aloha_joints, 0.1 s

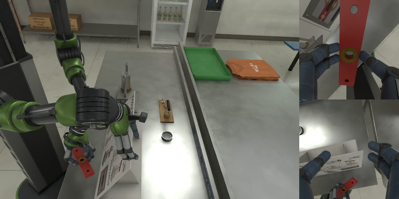R joints -22 21 92 43 -97 87, 578 71 342, 30 18 -94, 50 -87 0, 67, tips 0 -43 145, 12 41 147, -12 42 147. L joints -26 -12 98 41 -75 87, 353 8 124, 13 -7 -99, -33 -94 2, 31, tips 0 25 144, 12 -23 146, -12 -23 146. Torso joints 791. Base. Camera 833 -235 853, -43 64 -63, 80 59 5
[-0.459, -0.212, 1.704, 0.721, -1.316, 1.518, 0.24, 0.000, 0.025, 0.144, 0.012, -0.023, 0.146, -0.012, -0.023, 0.146, -0.388, 0.374, 1.613, 0.751, -1.694, 1.512, 0.53, 0.000, -0.043, 0.145, 0.012, 0.041, 0.147, -0.012, 0.042, 0.147, 0.791, 0.000, 0.000, 0.000]

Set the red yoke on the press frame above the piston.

[-0.350, -0.288, 1.933, 0.724, -1.352, 1.628, 0.13, 0.000, 0.009, 0.139, 0.012, -0.011, 0.142, -0.012, -0.010, 0.142, -0.387, 0.374, 1.611, 0.751, -1.693, 1.511, 0.54, 0.000, -0.043, 0.145, 0.012, 0.042, 0.147, -0.012, 0.042, 0.147, 0.791, 0.000, 0.000, 0.000]
